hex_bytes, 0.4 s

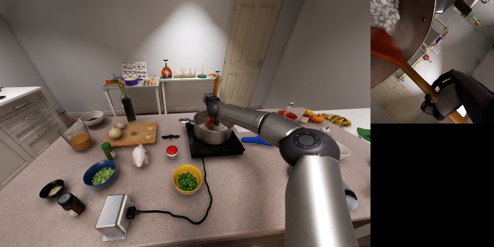R 162 284 631, 65 18 74, -75 1 66, 7, tips 15 25 91, 15 52 91, 5 38 53, -8 37 47. Base. Head -6 35. Camera 1464, 0 58 81, 100 0 0

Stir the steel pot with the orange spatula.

7C768691A800800800FFF7EF8017FF800800800800800800800800800800800800800800
